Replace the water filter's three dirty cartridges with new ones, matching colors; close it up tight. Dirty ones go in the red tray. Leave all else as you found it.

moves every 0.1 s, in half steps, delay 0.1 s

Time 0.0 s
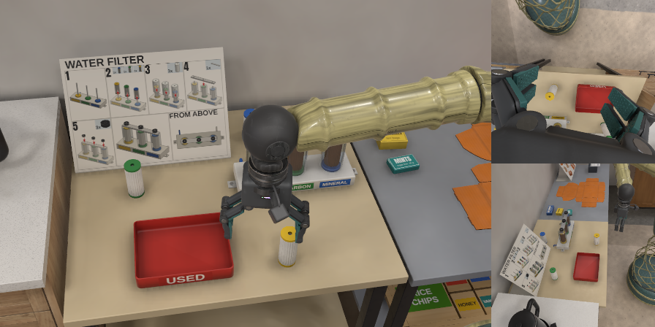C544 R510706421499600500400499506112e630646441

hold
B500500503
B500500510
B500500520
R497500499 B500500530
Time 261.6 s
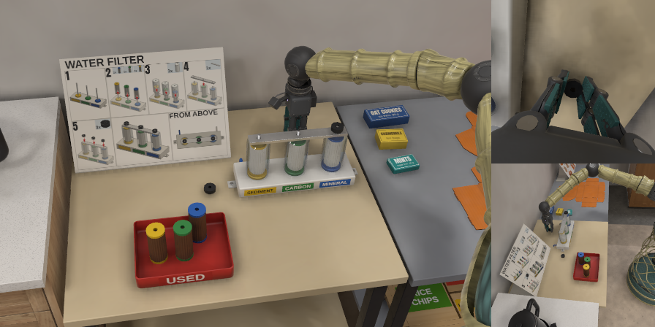C544 R539772568500600500484500599027e628680493

R498434496499480498500
R498424490500462500500
R499410478500444500500
R500408459500436500500
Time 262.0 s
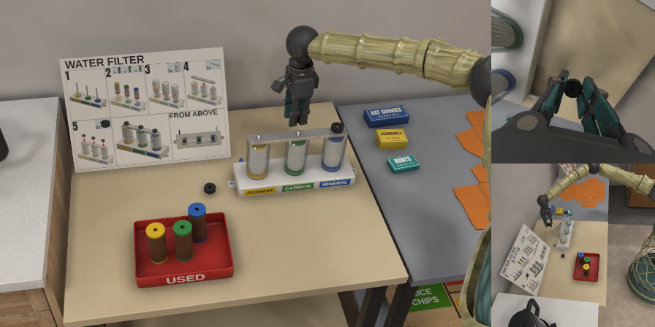C544 R539756567500600500469500595026e631675492

R498416444499432498500
R496432430499430498500
R497446416497432499500
R499464411497440499500
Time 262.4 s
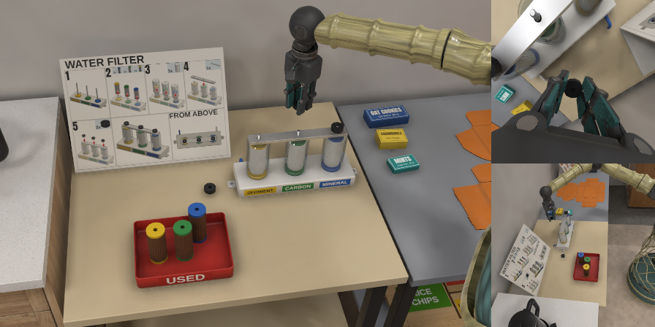C544 R539738556500600501426499567026e640670489

R498476414498448501500
R497486432498460501500
R499492452497474499500
R500498474497488499500
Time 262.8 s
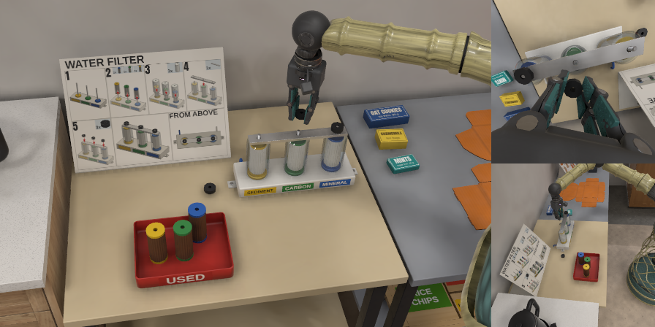C544 R539732539499600501406499534026e648670487

hold
R499500498
hold
hold
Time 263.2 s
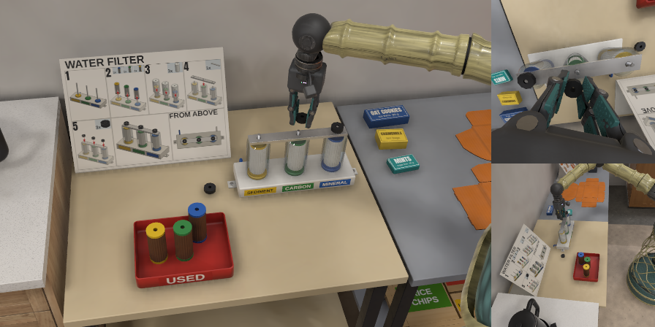C544 R539732536500600500404500528026e649670486

hold
hold
R491504480
R487508464
R490510472
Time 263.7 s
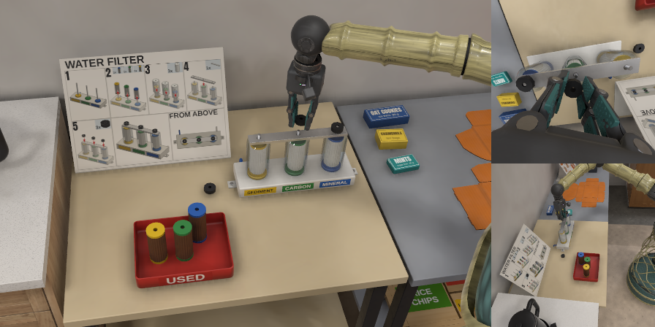C544 R538733533500600500404500529026e649670486

R495510489
R499512498
R500512500
R499506498
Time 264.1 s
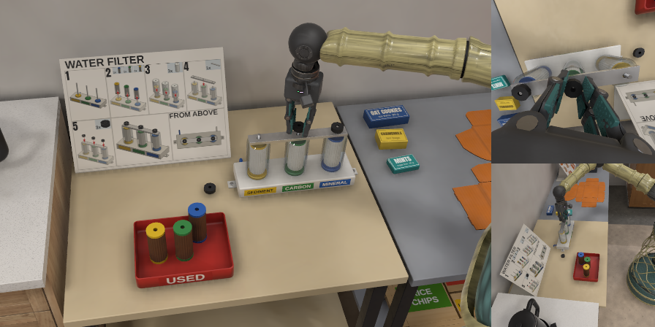C544 R537736531500600500404500529026e649671486

hold
R499498498
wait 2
R499504498
R499508498500506500500
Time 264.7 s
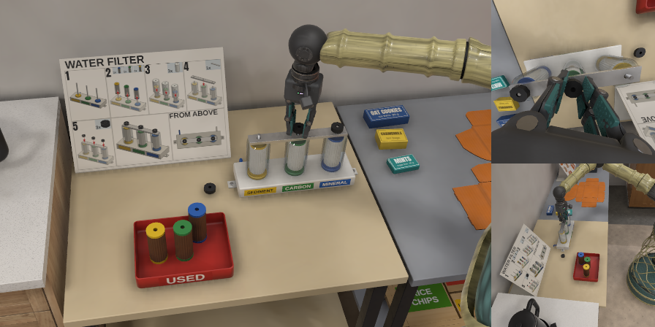C544 R537736531500600500404500529026e649671487

R499506498500538500500
R499500498500574500500
R499498498502592499500
R499498498502596499500
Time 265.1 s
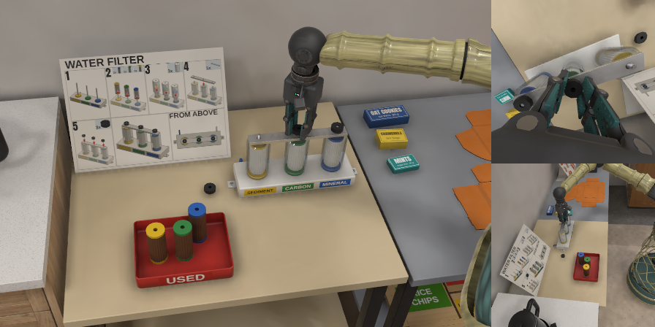C544 R537738531500600500422500562026e649670486

R499498498500584500500
R499498498500566500500
R499498498502538499500
R499498498500514500500
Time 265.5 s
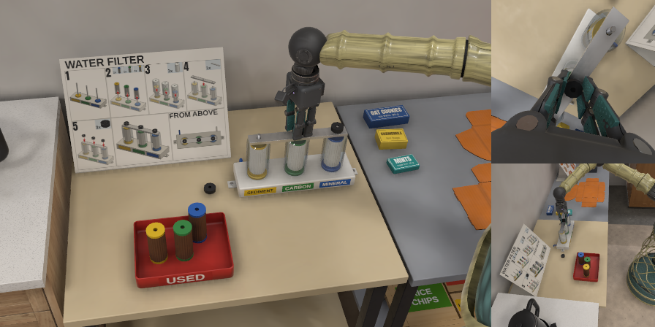C544 R537738531500600500464500593026e649668486

hold
hold
R499498498500500500510
R499498498500500500507
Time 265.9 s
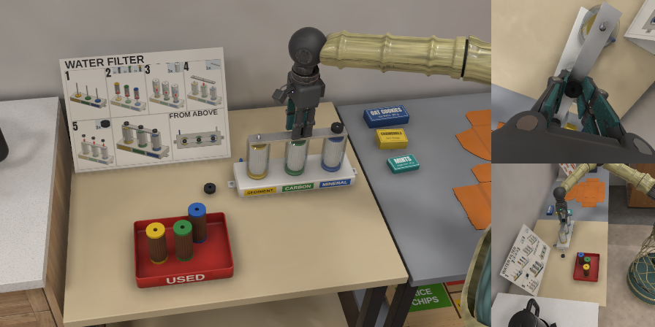C544 R537738531500600500470500595026e649668486

R499498498
hold
R508500499
R529500496
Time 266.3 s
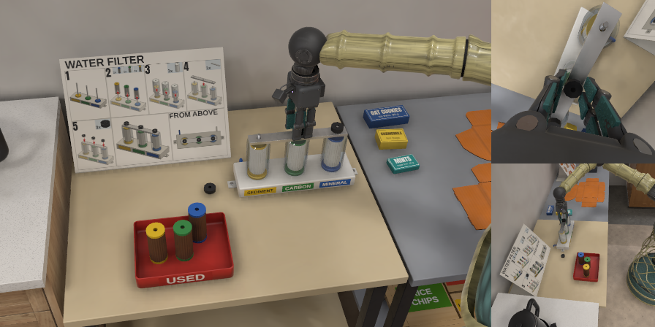C544 R537738531500600500470500595034e649668486

R538500501
R522498515
R494498518
R467498505
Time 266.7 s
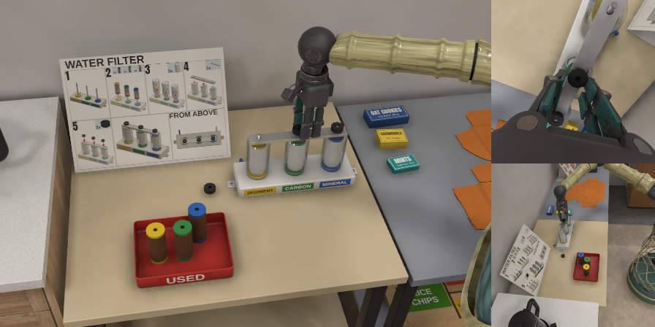C544 R542738533499600500470500595035e652670485

R450498495
R443498494
R456498488e466490506
R478498479e496502502
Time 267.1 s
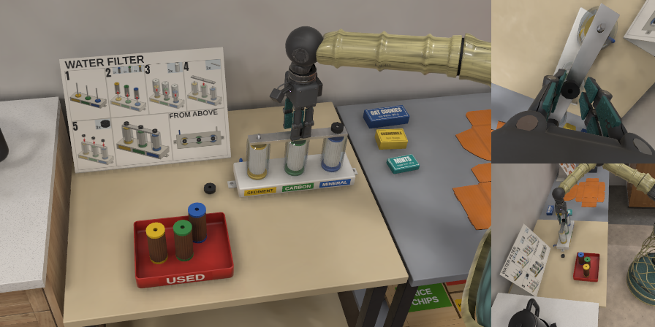C544 R534738530501600499470501595036e644667487

R505498476503500501500
R530498489
R548498501
R556496504
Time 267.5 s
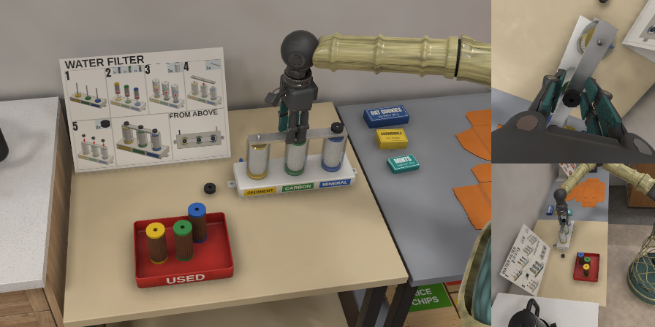C544 R534738529500600501469499595036e647668486

R544496507
R520498517497500499507
R493498518
R466498506
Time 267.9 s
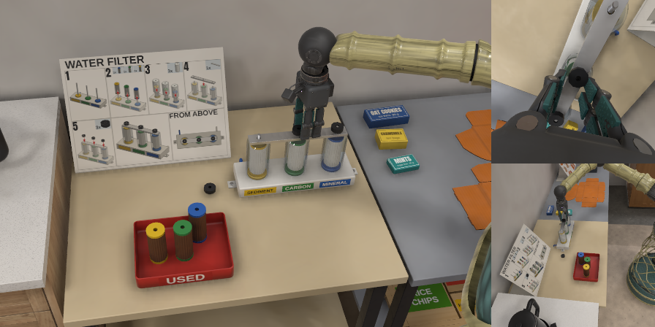C544 R542738532499600500470500595034e653671485

R449498493502502499500
R442498492
R454498489
R479498481
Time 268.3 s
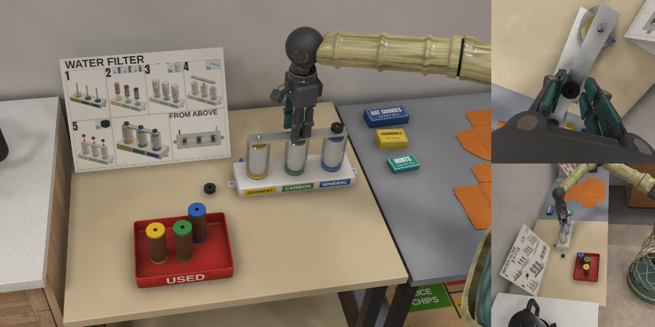C544 R533738530501600499470501595036e644667487

R506498478
R530498489
R548498499
R554498503
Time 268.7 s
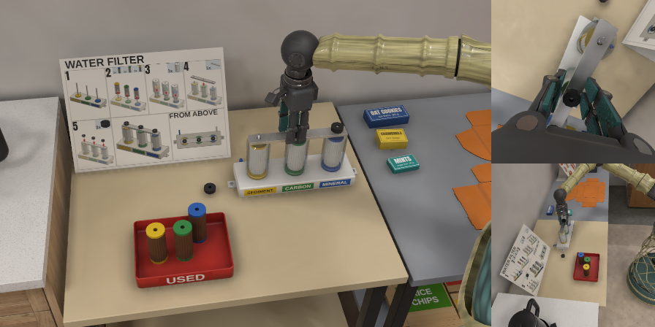C544 R534738529500600501470499595036e647668486

R544496507
R520496517
R493496518
R467498505
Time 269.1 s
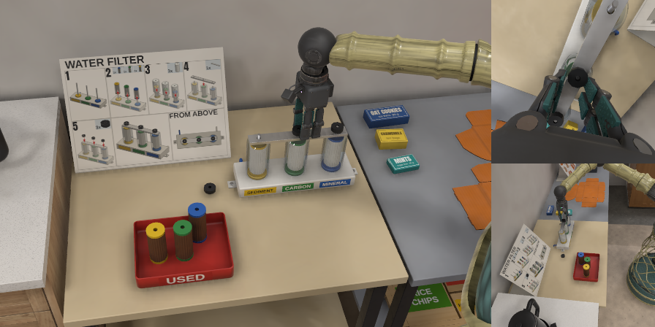C544 R542738533499600500470499595034e653671485

R450498495
R445496493
R457496490
R478496479
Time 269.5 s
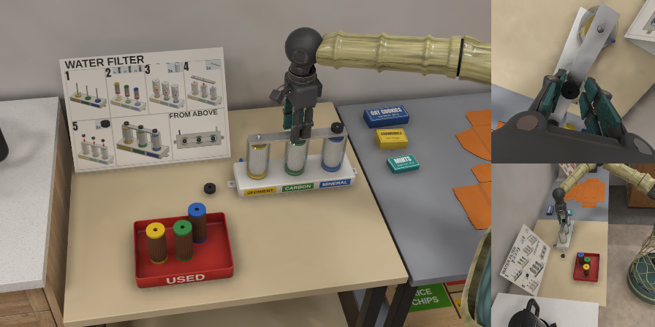C544 R535739531501600499470501595036e645667486

R503496477
R530498489
R546498502
R556496504
